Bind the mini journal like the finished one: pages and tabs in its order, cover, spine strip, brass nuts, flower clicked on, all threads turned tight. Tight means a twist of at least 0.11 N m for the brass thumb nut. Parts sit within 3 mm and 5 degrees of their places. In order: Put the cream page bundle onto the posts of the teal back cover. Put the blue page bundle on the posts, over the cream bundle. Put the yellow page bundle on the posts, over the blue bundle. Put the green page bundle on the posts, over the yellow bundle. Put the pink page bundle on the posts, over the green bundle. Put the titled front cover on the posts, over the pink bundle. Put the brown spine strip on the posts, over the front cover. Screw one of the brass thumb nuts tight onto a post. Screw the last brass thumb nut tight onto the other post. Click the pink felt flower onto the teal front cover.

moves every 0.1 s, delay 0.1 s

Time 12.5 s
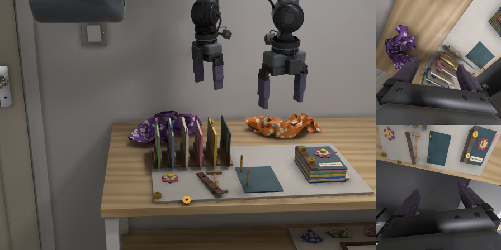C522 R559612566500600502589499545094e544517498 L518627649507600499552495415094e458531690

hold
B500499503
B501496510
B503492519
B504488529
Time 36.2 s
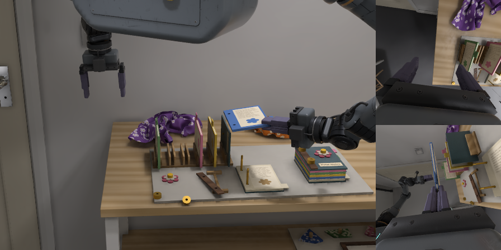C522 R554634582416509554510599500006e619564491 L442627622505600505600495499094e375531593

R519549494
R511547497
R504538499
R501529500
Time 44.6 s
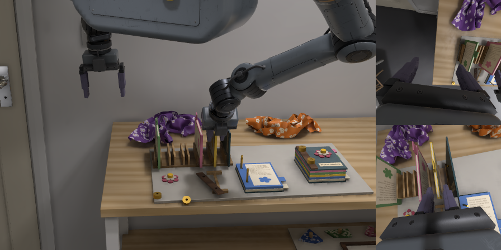C522 R522655611494579561599500510026e592564539 L442627622505600505600495499094e375531593

R500500500500500500474
hold
hold
hold
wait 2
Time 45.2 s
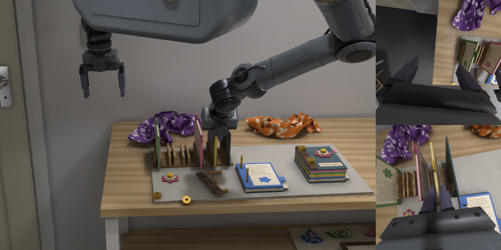C522 R522655611494579561599500510008e592564539 L442627622505600505600495499094e375531593

hold
hold
R500487500
R500474500
R500468500
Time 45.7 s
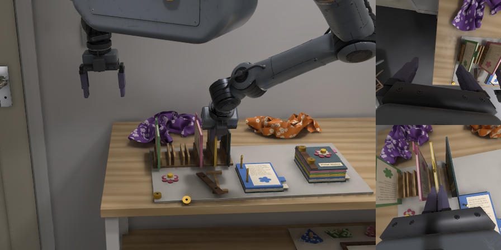C522 R522653611494579561599500510006e593563539 L442627622505600505600495499094e375531593

R500467500500500501500
R501463499499500505500
R506461495498500511500
R521470484497500518500
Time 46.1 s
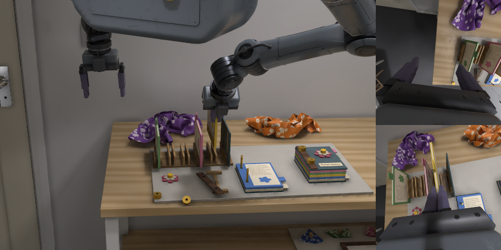C522 R522638611491579561599504510006e599560538 L442627622505600505600495499094e375531593

R537480473497500524500
R544487467497500529500
R543492467497500532500e543483431
R542497468496500533500
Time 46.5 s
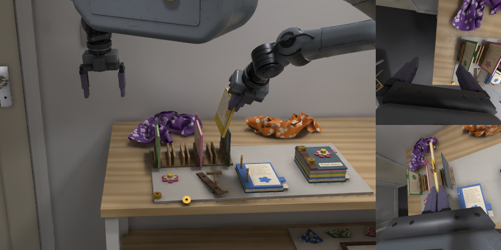C522 R535628600465574557592537509006e619554516 L442627622505600505600495499094e375531593

R541502470496500532500
R537514472496500532500
R533525476496500532500
R526537481496501531500
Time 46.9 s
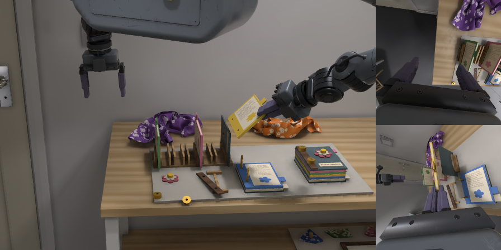C522 R552629587433551554564577506006e627550492 L442627622505600505600495499094e375531593

R519544486497501530500
R510545490498500525500
R506543494498500520500
R503537497498500514500
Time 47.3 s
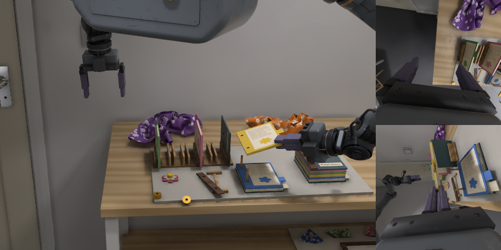C522 R561647580418520553525597503006e617567493 L442627622505600505600495499094e375531593

R501531498499500509500
R501519500499500505500
hold
hold
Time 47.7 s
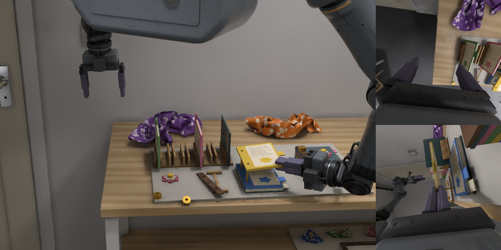C522 R562660579415507553508600501006e602580501 L442627622505600505600495499094e375531593

hold
hold
R500502500
R501504500500501500500
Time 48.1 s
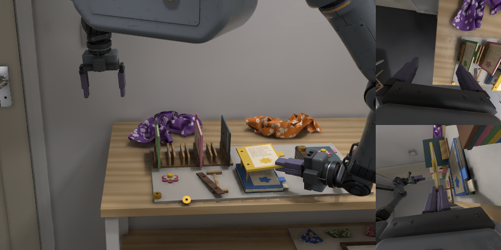C522 R562660579415507553509600501006e602580501 L442627622505600505600495499094e375531593

R500505500
R500505500
R501504500
R502504500501500498500
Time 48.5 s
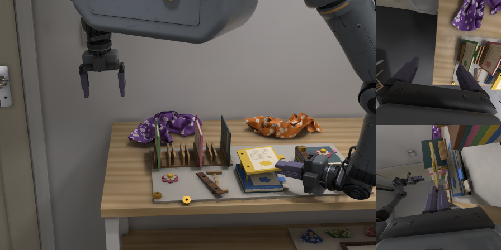C522 R562662579416507553508600500006e599581502 L442627622505600505600495499094e375531593

R501503501
R499502502500501498500
R498501501
R498501499500500499500
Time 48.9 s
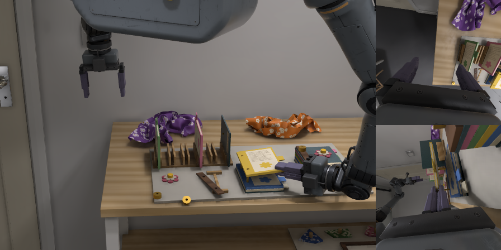C522 R562664579416509554511599501006e599582503 L442627622505600505600495499094e375531593

R499501498
R501501498500500499500
hold
R502501501500500499500
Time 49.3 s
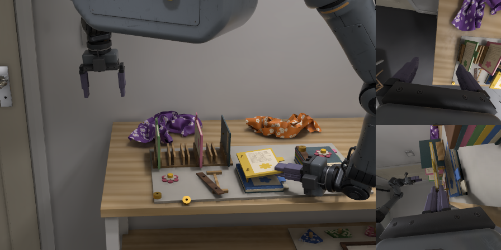C522 R562664578416510554513599501006e600581502 L442627622505600505600495499094e375531593

R501503501500500497500
R500504500501500495500
R499505499501500495500
R499505500501500496500
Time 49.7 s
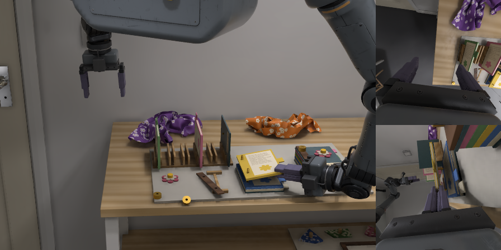C522 R562665578417514554518598502006e601581502 L442627622505600505600495499094e375531593

R499505500
R500506500500500499500
R500506500
R500504500
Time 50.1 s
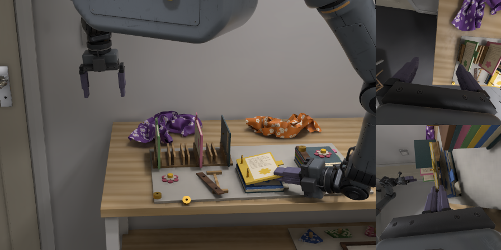C522 R562668579417516554520598502006e600581502 L442627622505600505600495499094e375531593

hold
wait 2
R500500500500500500513
hold
hold
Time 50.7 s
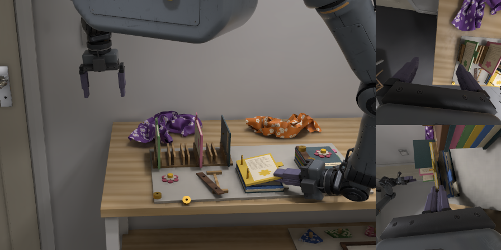C522 R562668579417516554520598502006e599582503 L442627622505600505600495499094e375531593

hold
hold
hold
R503500498
R512500493
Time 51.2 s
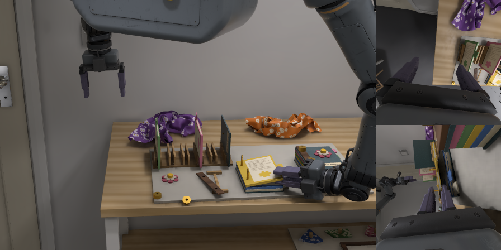C522 R562668578417516554520598502019e599582503 L442627622505600505600495499094e375531593

R520499488
R522494487
R518489489
R511485493
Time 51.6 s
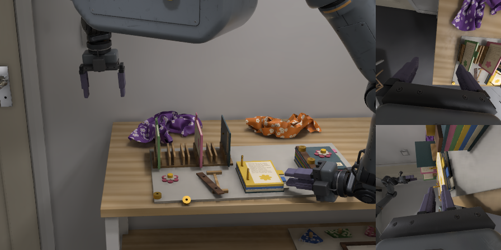C522 R570667574417516554521598502019e602580500 L442627622505600505600495499094e375531593

R505486497
R502492499
hold
hold
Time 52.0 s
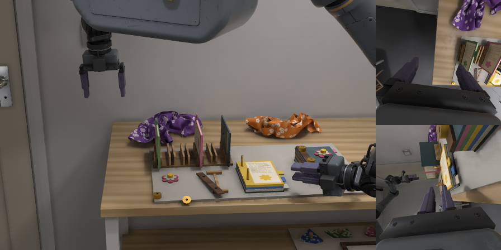C522 R572662572417516554521598502019e608576496 L442627622505600505600495499094e375531593

hold
R484497506500500496507
R467493511501500491500
R455489515502500486500
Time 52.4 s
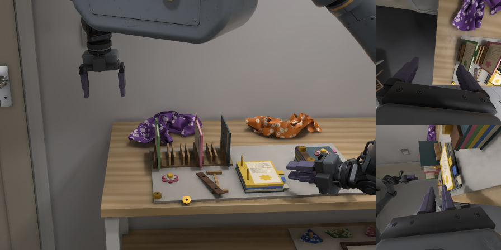C522 R567661574418520554525597502019e609575496 L442627622505600505600495499094e375531593

R450488516502500482500
R447488518503500479500
R446488519503500477500
R447488518503500474500
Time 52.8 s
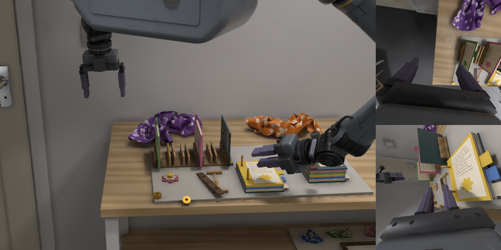C522 R545656582427540555551586505026e615568497 L442627622505600505600495499094e375531593

R449488519503500473500
R449489519503500473500e485504535
R449489519504500472500
R450488519504500472500
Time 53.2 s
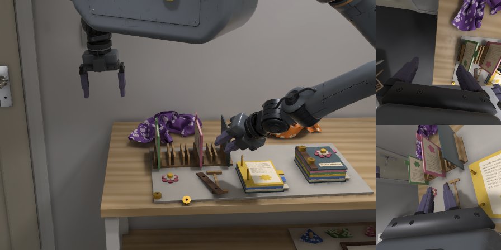C522 R522651591448564557581559509026e612568508 L442627622505600505600495499094e375531593

R450488519503501473500
R450489519503501475500
R450489519503501477500
R453490518502501481500
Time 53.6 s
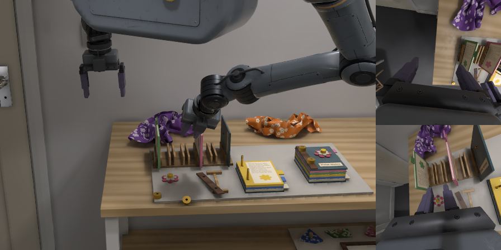C522 R500646600475576560597523511026e594573528 L442627622505600505600495499094e375531593

R457492516502500485500
R466497512501500489500
R476501508501501493500
R488502504
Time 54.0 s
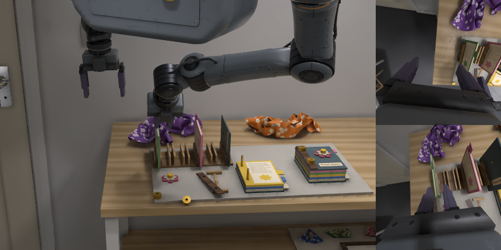C522 R483643606492578562599502510026e570576540 L442627622505600505600495499094e375531593

R497501502500500499500
hold
R500500500
R500502499
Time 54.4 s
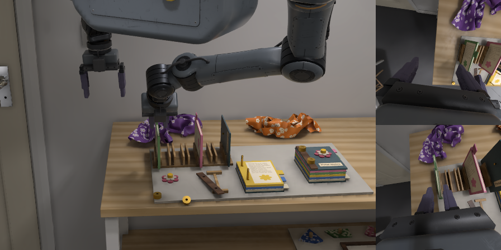C522 R481644607494578562599500510026e565576541 L442627622505600505600495499094e375531593

R500510500
R500518500
R500520500
R500519500
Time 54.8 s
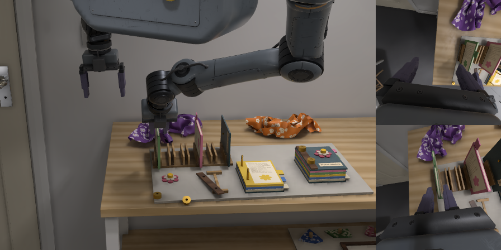C522 R481649607494578562599500510026e564576541 L442627622505600505600495499094e375531593

R500515500
R500510500
R500505500
hold
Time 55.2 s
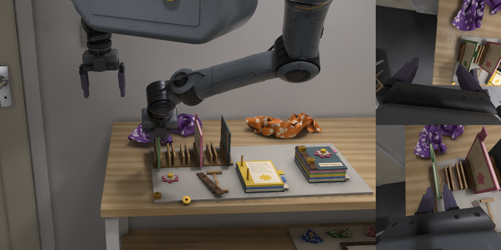C522 R481655607494578562600500510026e562576542 L442627622505600505600495499094e375531593

hold
R500500499500500500474
hold
R500500500
hold
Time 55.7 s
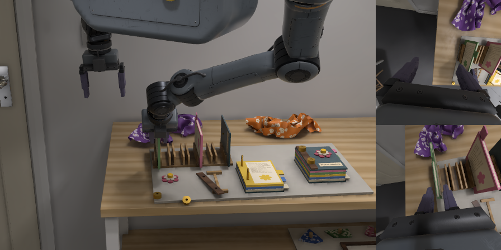C522 R481655607494578562599500510026e562576542 L442627622505600505600495499094e375531593

hold
hold
hold
hold
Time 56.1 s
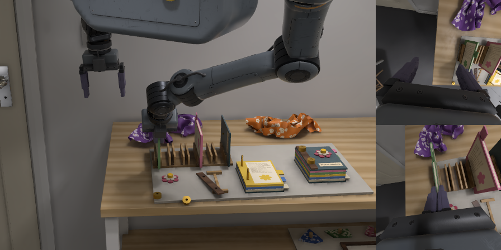C522 R481655607494578562599500510006e562576542 L442627622505600505600495499094e375531593

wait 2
R500487500
R500474500
R500469501
R502469500500500501500
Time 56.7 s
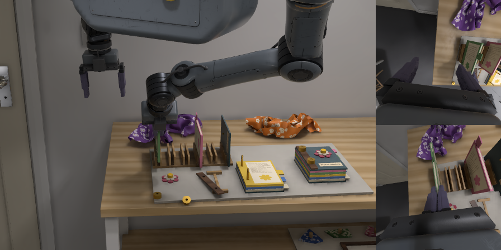C522 R481648607494578562599500510006e564576542 L442627622505600505600495499094e375531593

R511470496500500504500
R525472492499500507500
R539475488499500512500
R547479485498500517500e564498463
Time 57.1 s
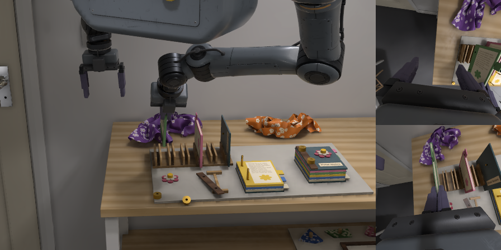C522 R488635604487578561599509510006e574576538 L442627622505600505600495499094e375531593

R553485484498500520500e566494454
R553490483497500522500
R553492483497500524500
R553492482497500525500
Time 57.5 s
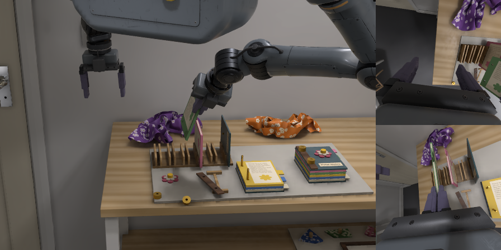C522 R511628597463572559592539509006e602573519 L442627622505600505600495499094e375531593

R553493482497500526500
R554495483497500527500
R554500483497500527500
R553506483497500527500
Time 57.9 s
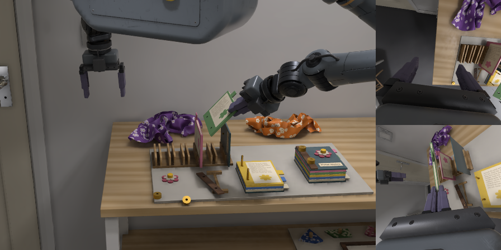C522 R535626588438554556569572507006e619563494 L442627622505600505600495499094e375531593

R549516485497500526500
R544526486498500525500
R535537489498500524500
R526545491498500522500
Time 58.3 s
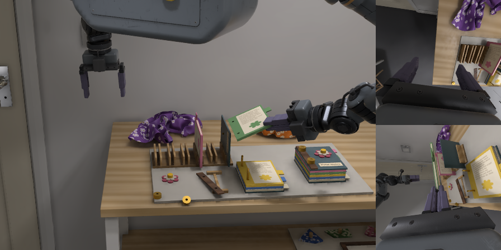C522 R556635581422529555537593504006e621562483 L442627622505600505600495499094e375531593

R516548495498500518500
R509546497498500514500
R504537500499500509500
R501528500499500505500
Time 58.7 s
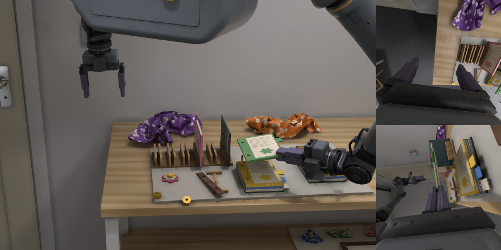C522 R562655579417509554511599502006e609576493 L442627622505600505600495499094e375531593

R500515500499500502500
R500505500
hold
hold
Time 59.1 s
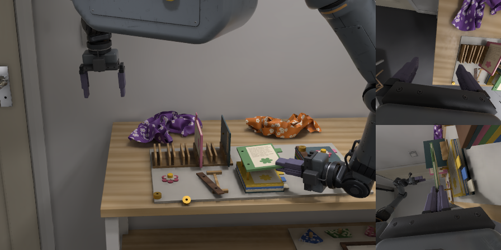C522 R563660579416507554509600501006e601581500 L442627622505600505600495499094e375531593

hold
R500502500
R500504500
R499505500
R500505500
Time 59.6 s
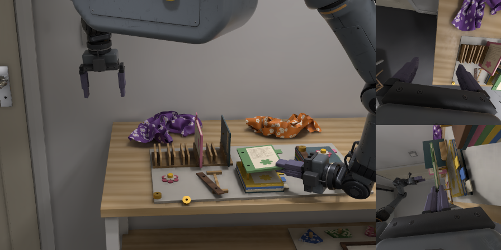C522 R563661579416507554509600501006e601581501 L442627622505600505600495499094e375531593

R501505500
R501503501501500498500
R500502502
R499501501
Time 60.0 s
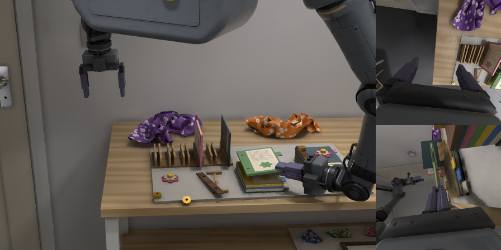C522 R563663579416508554510599502006e599582502 L442627622505600505600495499094e375531593

R498501500500501499500
R498501498
R500501498500500499500
R501501498
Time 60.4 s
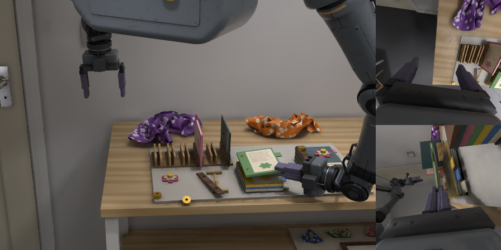C522 R562664579417509555512599501006e599582501 L442627622505600505600495499094e375531593

R502501500500499499500
R502501501500500498500
R500503501500500496500
R499504500501500495500
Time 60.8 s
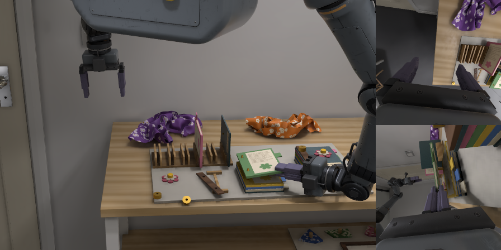C522 R562664579417511555514599501006e600582502 L442627622505600505600495499094e375531593

R499505500501500495500
R499506500501500496500
hold
hold
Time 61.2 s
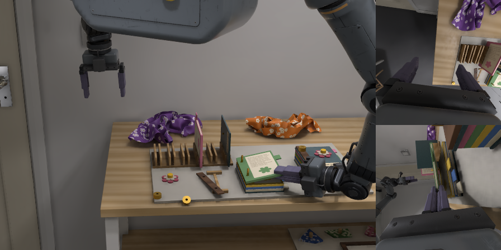C522 R562667579418516555521598503006e601581501 L442627622505600505600495499094e375531593

hold
R500500500500500500513
hold
hold
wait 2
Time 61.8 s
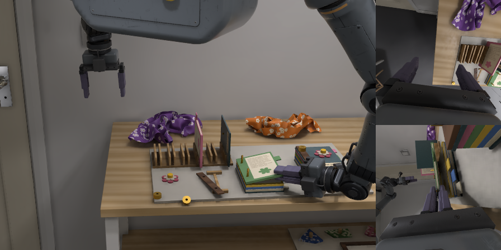C522 R562667579418516555521598503017e600581501 L442627622505600505600495499094e375531593

hold
R504500497
R513500491
R521498487
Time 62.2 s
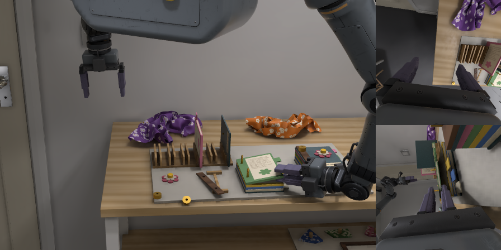C522 R563667578418516555521598503019e601581501 L442627622505600505600495499094e375531593

R522493487
R517488490
R510485494
R504487497
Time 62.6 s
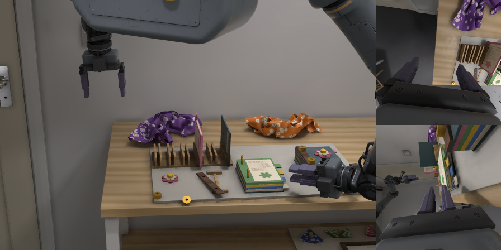C522 R571663572418516555521598503019e606578497 L442627622505600505600495499094e375531593

hold
R500498500
hold
hold
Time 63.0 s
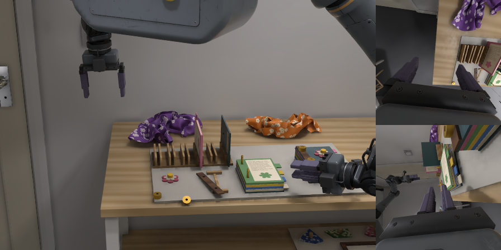C522 R572660572418516555521598503019e609576494 L442627622505600505600495499094e375531593

R486496508500500495507
R471492516501500488500
R461488522502500481500
R458488523502500476500
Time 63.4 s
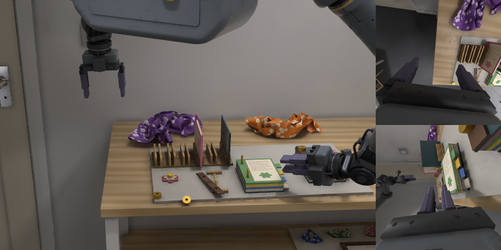C522 R564658577420525555533594503019e611573492 L442627622505600505600495499094e375531593

R459488524503500473500
R462489522503500472500
R465489521503500473500
R466490521503500473500
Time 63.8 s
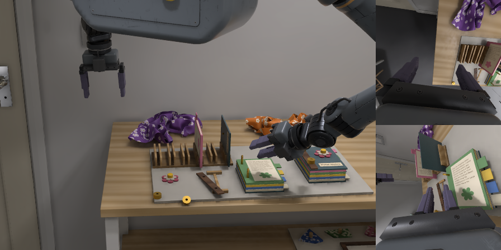C522 R546653588436553556567574507026e616568493 L442627622505600505600495499094e375531593

R466490521503500472500
R467489522503500472500
R466489522503500472500e476507542
R464489523503500473500e468508547
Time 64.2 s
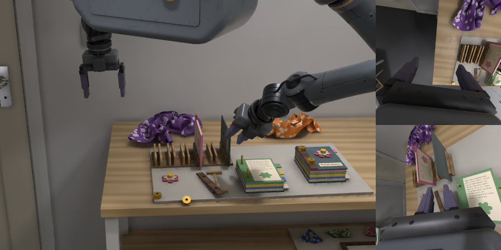C522 R531648597463572558591540509026e611570505 L442627622505600505600495499094e375531593

R463489524503500476500
R464490522502501479500
R471495518502501485500
R479499513501500491500
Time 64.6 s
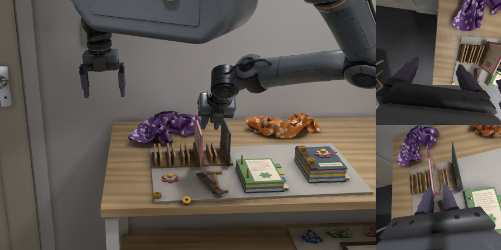C522 R515643608488579561599507510026e596574525 L442627622505600505600495499094e375531593

R490502506500500495500
hold
hold
R501500500
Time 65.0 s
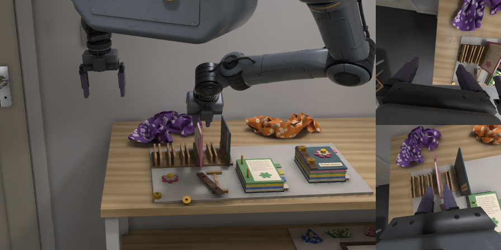C522 R511644610494579561599500510026e588574531 L442627622505600505600495499094e375531593

R500501500
R500509500
R501518500
R501521500
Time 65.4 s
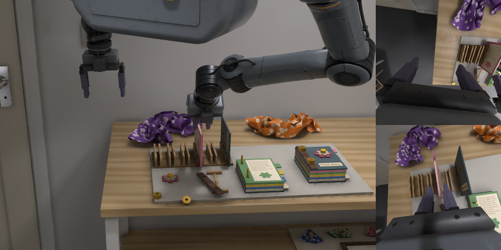C522 R512647610493579561599500510026e588575531 L442627622505600505600495499094e375531593

R500520500
R500515500
R500510500
R500505499
